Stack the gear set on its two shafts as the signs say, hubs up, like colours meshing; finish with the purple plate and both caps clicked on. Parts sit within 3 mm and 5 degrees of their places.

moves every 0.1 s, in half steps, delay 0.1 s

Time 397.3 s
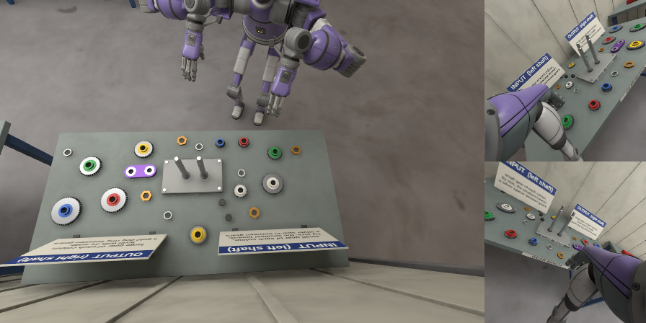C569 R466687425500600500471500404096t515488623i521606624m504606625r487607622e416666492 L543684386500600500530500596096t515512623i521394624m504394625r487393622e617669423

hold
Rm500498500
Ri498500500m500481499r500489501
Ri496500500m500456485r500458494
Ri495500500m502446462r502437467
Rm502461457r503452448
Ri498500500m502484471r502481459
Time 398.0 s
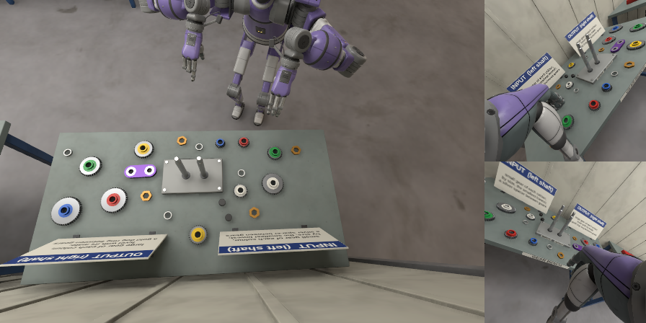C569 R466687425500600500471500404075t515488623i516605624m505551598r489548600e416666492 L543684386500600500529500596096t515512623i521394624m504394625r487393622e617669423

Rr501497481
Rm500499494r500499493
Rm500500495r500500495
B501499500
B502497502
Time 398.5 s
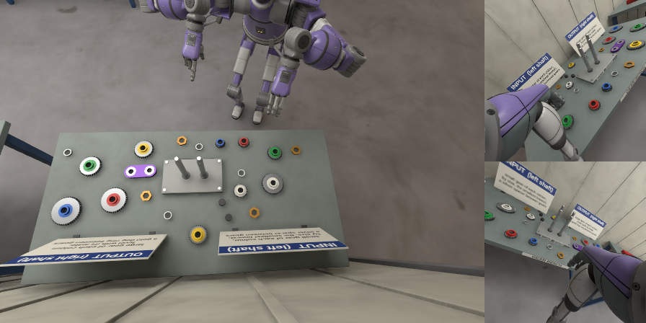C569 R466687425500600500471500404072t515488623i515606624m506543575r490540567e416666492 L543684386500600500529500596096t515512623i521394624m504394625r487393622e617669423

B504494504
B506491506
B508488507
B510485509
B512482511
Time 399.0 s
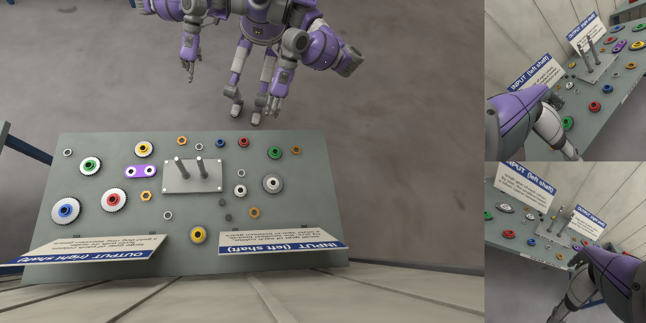C569 R463687422500600500472500404072t515488623i515606624m506543574r490540566e413666489 L541684385500600500528500596096t515512623i521394624m504394625r487393622e614669423

B514479512
B515476514
B517474516
B519472517
B521470518
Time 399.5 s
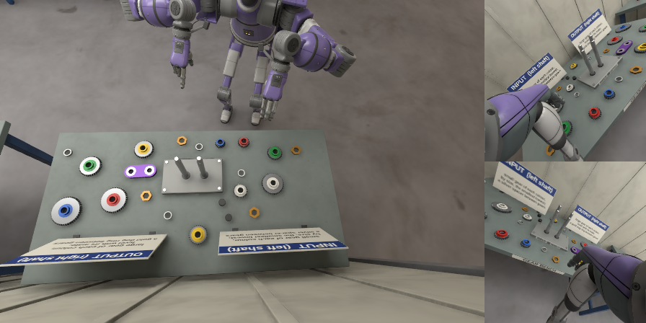C569 R455687415500600500477500403072t515488623i515606624m506543574r490540566e402666479 L534684381500600500523500597096t515512623i521394624m504394625r487393622e607669423

B522468519
B523466521
B524464522
B525463522
B526462523
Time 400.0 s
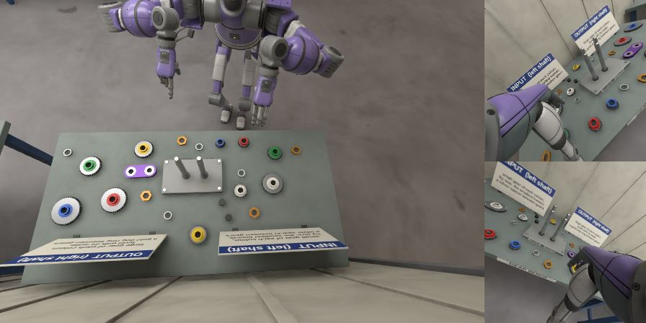C569 R444687402500600500484500401072t515488623i515606624m506543574r490540566e387666463 L525684374500600500516500599096t515512623i521394624m504394625r487393622e595669421

B527461524
B527460525
B527459524
B528459525
B529458525
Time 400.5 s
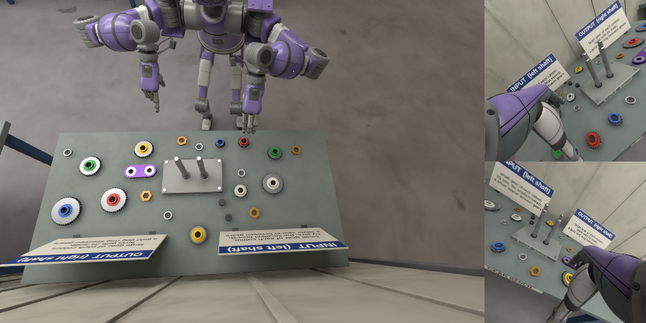C569 R431687387500600500493500400072t515488623i515606624m506543574r490540566e370666442 L515684366500600500507500600096t515512623i521394624m504394625r487393622e580669419

B529459525
B528459525
B528460525
B527460524
B527461524
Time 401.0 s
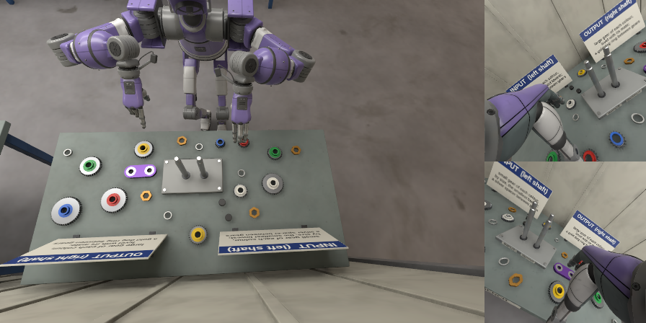C569 R419687367500600500502500400072t515488623i515606624m506543574r490540566e351666414 L505684355500600500498500600096t515512623i521394624m504394625r487393622e563669413

B526461523
B524464522
B523466521
B522468520
B521469518
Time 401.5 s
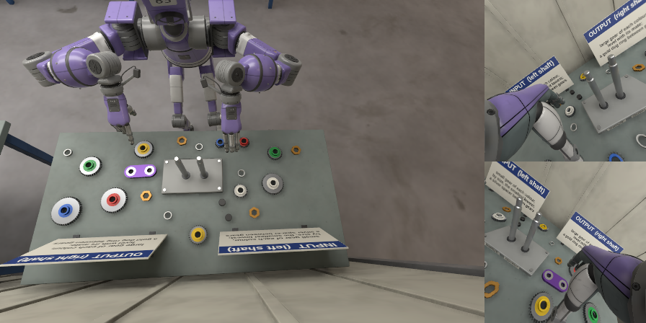C569 R412687353500600500510500400072t515488623i515606624m506543574r490540566e341666397 L498684346500600500490500600096t515512623i521394624m504394625r487393622e553669409

B520470517
B518473516
B516476515
B515478514
B513481512
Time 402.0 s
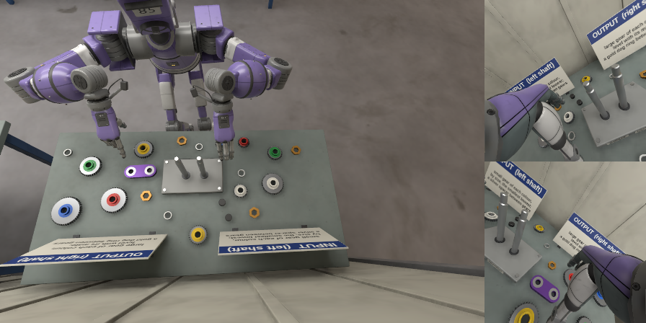C569 R406688340500600500515500401072t515488623i515606624m506543574r490540566e333666379 L492684339500600500485500599096t515512623i521394624m504394625r487393622e543669405

B511483510
B508487508
B506490506
B505493504
B503496502
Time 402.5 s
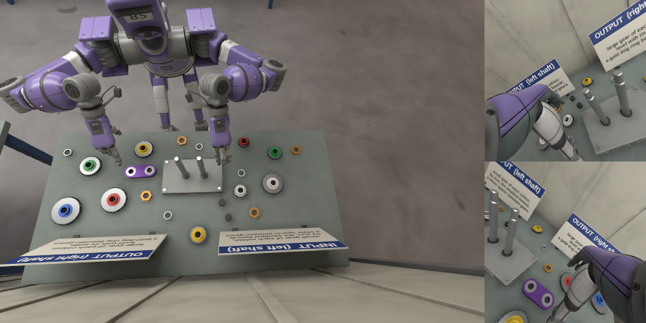C569 R404687333500600500519500402072t515488623i515606624m506543574r490540566e329666369 L490684335500600500481500598096t515512623i521394624m504394625r487393622e538669402

hold
hold
hold
hold
hold
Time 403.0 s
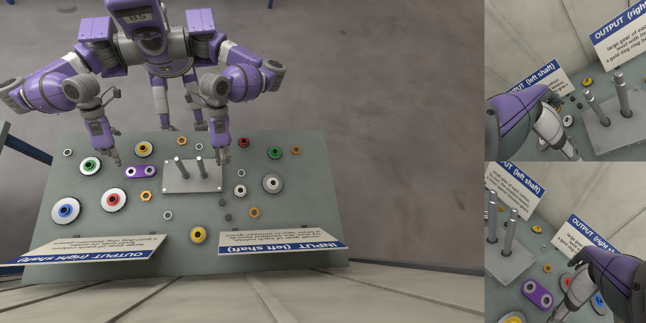C569 R404687333500600500519500402072t515488623i515606624m506543574r490540566e328666369 L490684335500600500481500598096t515512623i521394624m504394625r487393622e538669402

R473512483500502500500t500504501i500496501
R447526463500506500500t500510502i500491502
R422538447502510499500t500512501i500488501
R414540441500510497500t500511499i500487495
R410542439499510498500t500510495i500489492
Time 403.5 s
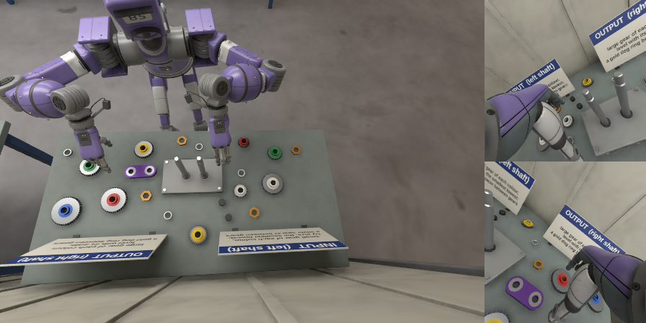C569 R390694323501600501513501401051t515501624i515590624m506543574r490540566e320671376 L489684334500600500481500598096t515512623i521394624m504394625r487393622e538669402

R409544437499510498500t500510489i500489485
R409544437499510498500t501511484i501491487
R409542437499510498500t499505491i500497493
R409542437500510500500t500505493i500498497
R409544437500512500500t499506499i500495499m500500499r500500499
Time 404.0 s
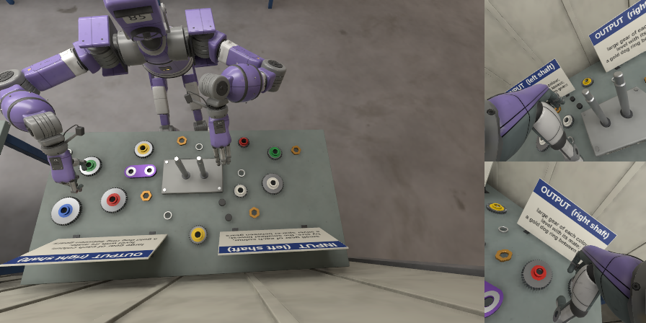C569 R369704309502600500506500400032t516514610i516578609m506543574r490540566e314675384 L490684334500600500481500598096t515512623i521394624m504394625r487393622e538669402

R410546436499512498500t500500498i500499499m500500501r500500499e493504511
R409544437497510500500t500504498i500497499m501500500
R409542437497510500500t501499499i500502500m500500501r500500501
R412542437500510500500
R421540443500510500500t500498500
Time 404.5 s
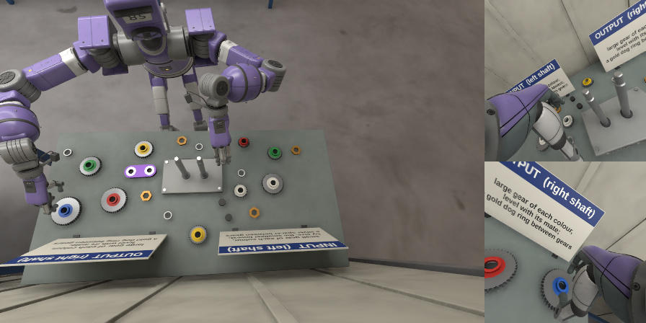C569 R343716291503600500496501400027t516518607i516576608m506543575r490540566e314677384 L490684334500600500481500598096t515512623i521394624m504394625r487393622e538669402

R435532454497508500500
R460520473
hold
R500498497500500500500
hold
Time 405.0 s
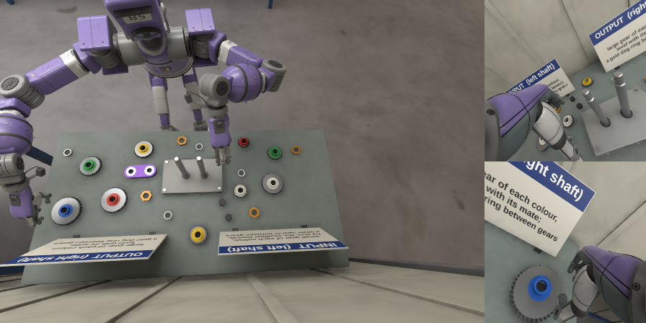C569 R334721284504600500492500400028t516517607i516577608m506543575r490540566e316679381 L490684334500600500481500598096t515512623i521394624m504394625r487393622e538669402

hold
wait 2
R520520502
R539538504500502500500
R546550507
R537548504
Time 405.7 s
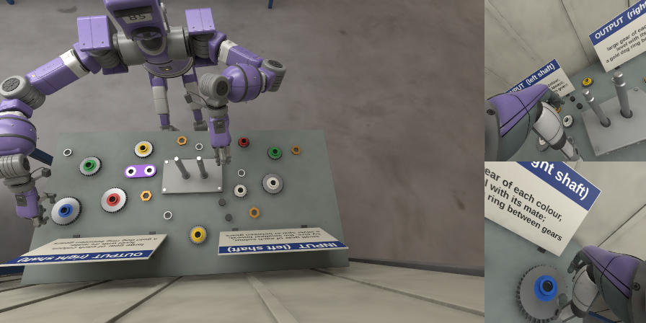C569 R339726285503600500491500400028t516517607i516577608m506543575r490540566e316681381 L490684334500600500481500598096t515512623i521394624m504394625r487393622e538669402

R520544502
R508534501
R500518500
hold
hold
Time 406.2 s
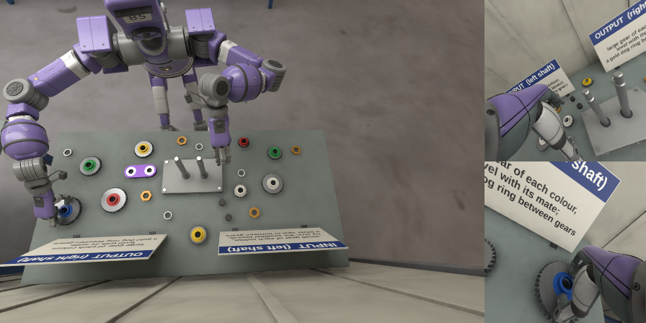C569 R343733285504600499491500400028t516517607i516577607m506543575r490540566e317683381 L490684335500600500481500598096t515512623i521394624m504394625r487393622e538669402

hold
Rt501506500i500494500
Rt502512500i501489500
Rt502512500i502488501
Rt501504500i501496500
Rt500502499i500498498m500500498r500500498
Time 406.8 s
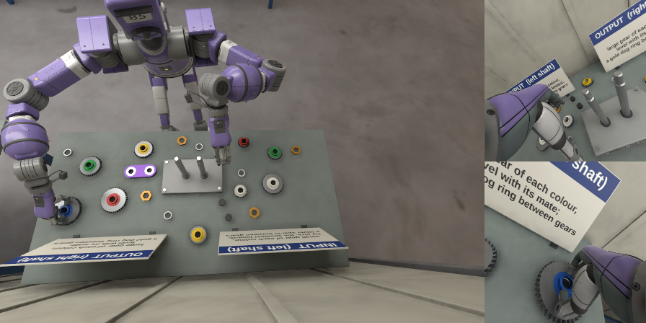C569 R343733286504600499491500400017t517523607i518568608m506543575r490540566e317683381 L490684335500600500481500598096t515512623i521394624m504394625r487393622e538669402

Rt500509496i501492495m500500497r500500497
Rt501514495i502487493m500500497r500500497
Rm500500497r500500497
Rt502517494i503483493m500500497r500500497
Rm500500497r500500497
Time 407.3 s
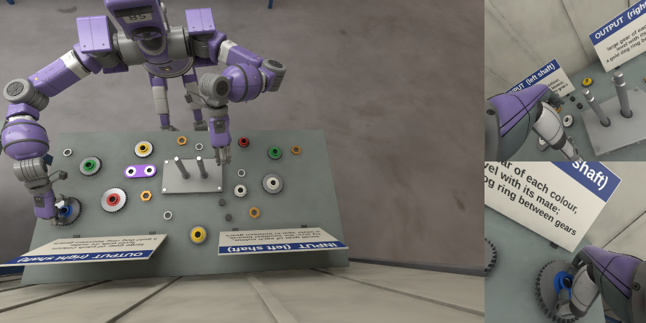C569 R343733285504600500491500400017t517524606i517568607m506543570r490540562e317683381 L490684335500600500481500598096t515512623i521394624m504394625r487393622e538669402

Rm500500497r500500497
Rm500500497r500501497
R498508501
R498504501m500500497r500501498 L503500507500502503500
R498496501 L507500522501506507500
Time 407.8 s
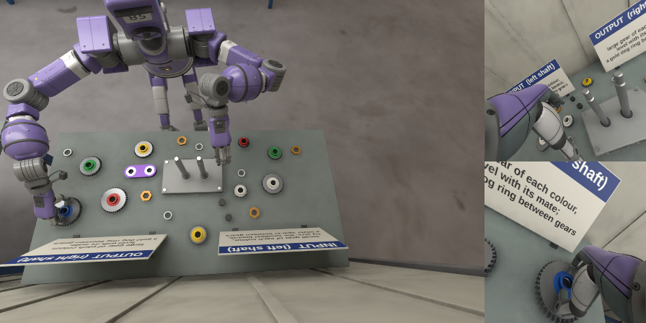C569 R343733285504600499491500400017t517524606i517568607m506544566r490541558e317683381 L490684335499600500482500598096t515512623i521394624m504394625r487393622e538669402

R501486502 L512500534500508510500
R501474502i503483492m500501498r500501499 L514500540500510513500
R507458502 L513500533500508510500
R515446503498498501500
R528438506498496501500
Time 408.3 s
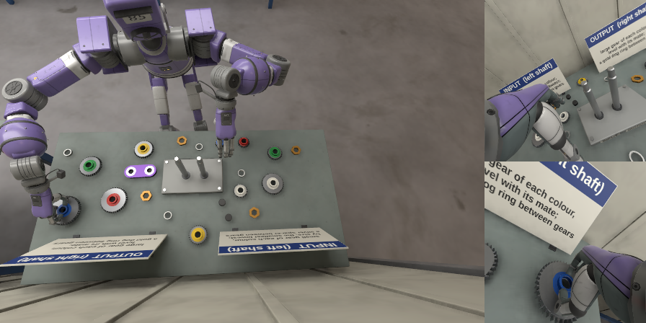C569 R344727286503600500492500400017t517524607i517568609m506545563r490543556e317681381 L492684342492600500488499599096t515512623i521394624m504394625r487393622e543671411

R539436510500494500500
R551438516500492500500
R565440520500490500500
R573442521500490500500e510482487
R577442523500488500500e512480486
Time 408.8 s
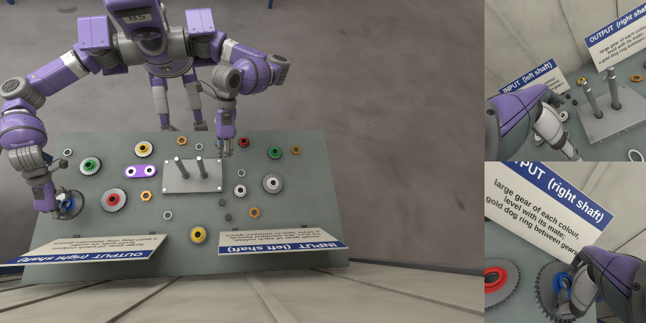C569 R356715289503600500498500400017t518525607i517568609m506545563r490543556e318679379 L492684342492600500488499599096t515512623i521394624m504394625r487393622e543671411

R581444525500488500500t500517492i504483490e517480479
R582446526502488499500
R581448525502488499500
R580446523499488498500
R581446525500488500500
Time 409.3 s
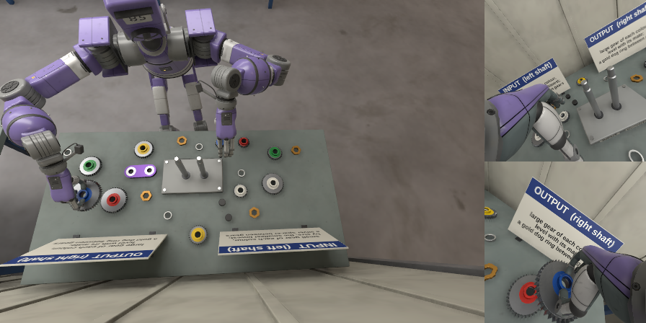C569 R379701296503600500509500400017t517525607i520568609m506545563r490543556e323674372 L492684342492600500488499599096t515512623i521394624m504394625r487393622e543671411

R581444525500488500500
R583444523500488500500
R581446525500488500500
R581448525500488500500
R581448525502486499500
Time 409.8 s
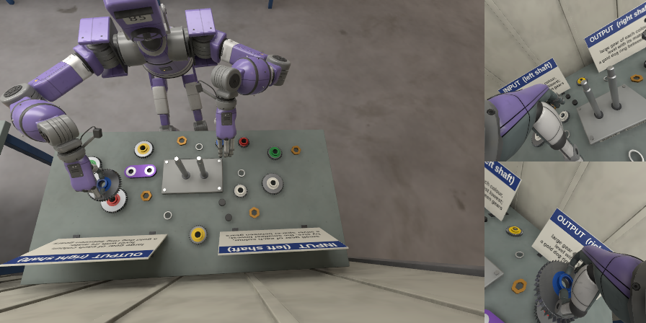C569 R397690302503600500519500402017t516525607i520568609m506545563r490543556e331669366 L492684342492600500488499599096t515512623i521394624m504394625r487393622e543671411

R582450526502486499500
R584452525500486500500e553470473
R585458527499486498500e552470476
R585462527499488498500e555472479
R585472527500488500500t502516493e558478479
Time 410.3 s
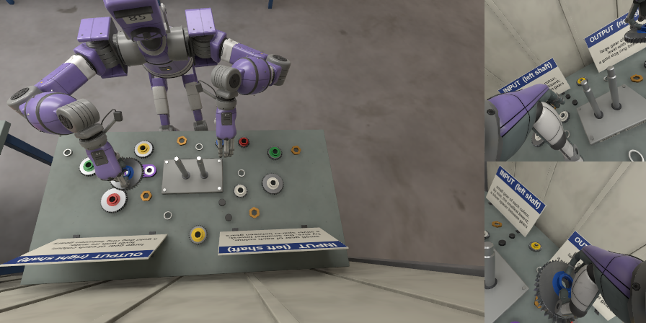C569 R421678309503600501532500405017t516525607i520568609m506545563r490543556e348661357 L492684342492600500488499599096t515512623i521394624m504394625r487393622e543671411

R588478527500490500500e563480480
R588484527500490500500e563482483
R581490525500492500500e558486487
R572492522499492498500e551490490
R558496518499494498500e541494493
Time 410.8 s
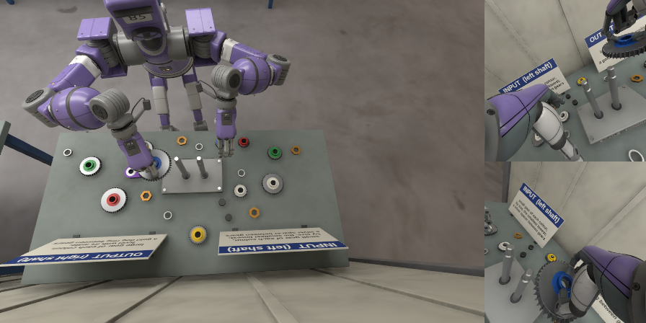C569 R441676315503600501539500408017t517525607i520568609m506545563r490543556e361658354 L492684342492600500488499599096t515512623i521394624m504394625r487393622e543671411

R541498513500496500500e532498495
R529496510500496500500e523498497
R518496506e510498500
R508494504e506494501
R504494502e501494502
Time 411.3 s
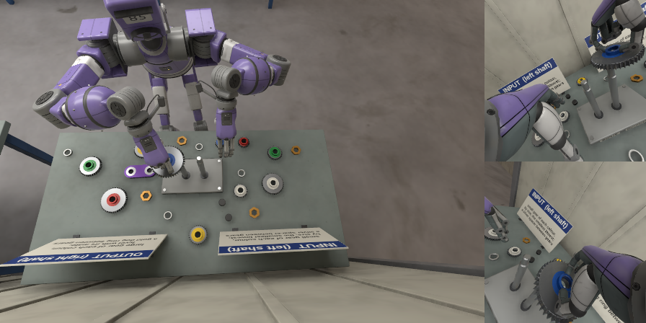C569 R450676318503600501542500409017t517525607i520568609m506545563r490543556e369657352 L492684342492600500488499599096t515512623i521394624m504394625r487393622e543671411

hold
hold
hold
hold
hold
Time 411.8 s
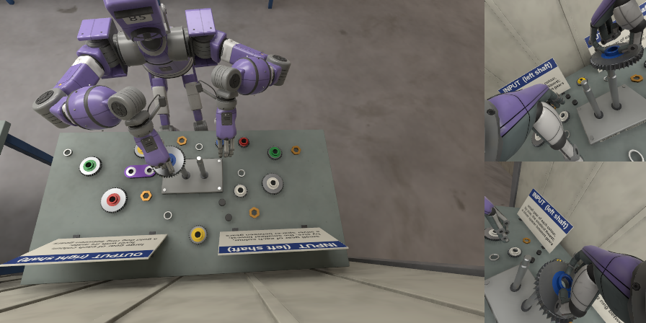C569 R450676318503600501542500409017t517525607i520568609m506545563r490543556e369657352 L492684342492600500488499599096t515512623i521394624m504394625r487393622e543671411

hold
Rt502517493
hold
hold
hold
